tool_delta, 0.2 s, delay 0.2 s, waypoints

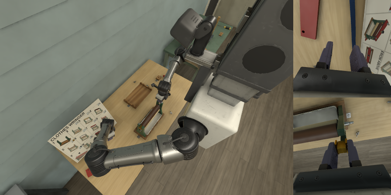R 154 963 587, 0 100 0, 60 0 80, 25. L -241 1061 316, -14 98 -16, -61 4 79, 41. Base. Camera 1203, 4 85 53, 100 -4 0

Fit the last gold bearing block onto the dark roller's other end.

R500500500500500500475 L541520544503504470500 B500500500
